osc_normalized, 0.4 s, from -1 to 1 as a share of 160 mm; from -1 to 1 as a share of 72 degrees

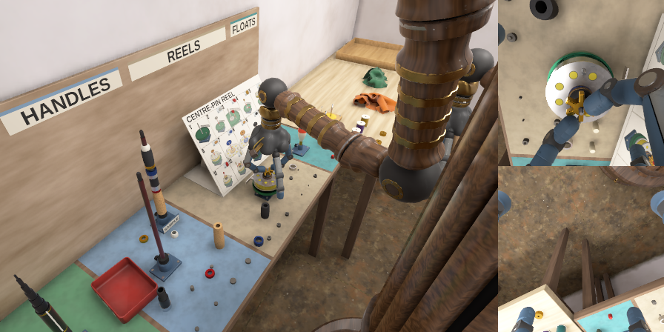R 505 7 185, 0 0 -100, 0 100 0, 195, tips 0 -110 179, 109 0 179, 0 109 179, -109 0 179. L 383 490 95, -1 1 -100, -57 82 1, 19, tips 0 18 157, 115 0 177, -3 -20 161, -116 0 177. Base. Camera -392 301 764, 74 24 -63, 31 -95 0

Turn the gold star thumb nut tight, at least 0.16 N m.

[0.000, 0.000, 0.000, 0.000, 0.000, 0.000, -1.00, 0.000, 0.000, 0.000, 0.000, 0.000, 0.000, 0.000, 0.000, 0.000, 0.000, 0.000, 0.000, -0.001, 0.002, -0.002, 0.000, 0.000, 0.000, 0.86, 0.000, 0.014, 0.016, 0.093, 0.000, -0.049, 0.000, -0.033, 0.029, -0.104, 0.000, -0.054, 0.000, 0.000, 0.000]
